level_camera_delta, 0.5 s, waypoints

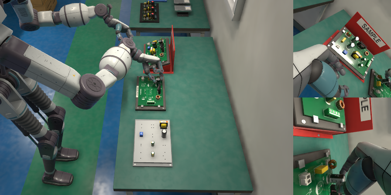R 72 1054 1138, 38 70 -60, 87 -5 49, 9, tips 22 36 153, 24 76 155, 9 56 79. L -125 1021 1445, 24 41 -88, -79 -44 -42, 30, tips 22 -33 153, 30 -83 154, 6 -83 154. Base. Camera 1122, 1 73 69, 100 -1 0

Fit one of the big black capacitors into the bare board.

R500502500500498500491t501508498i501493498m500499500 L500500500500500500501t500501500i500500500m500500500 B500500500
